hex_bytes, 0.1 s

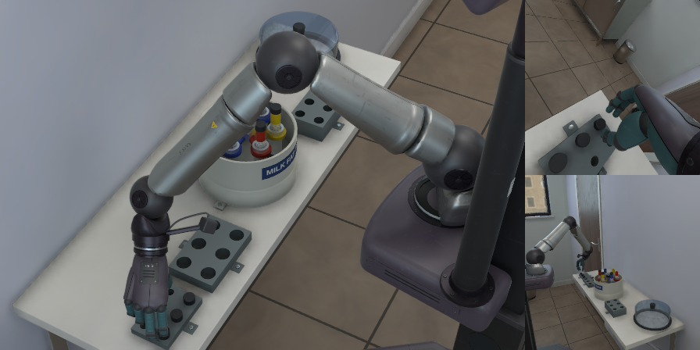R -190 1304 931, -1 100 0, -4 0 -100, 30, tips 15 25 124, 24 69 125, 6 69 125, -10 40 66, -21 39 60. Base. Camera 1365, 0 71 71, 100 0 0

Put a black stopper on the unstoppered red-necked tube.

809804831800800800B21800800800800800800800800800800800800800800800800800800
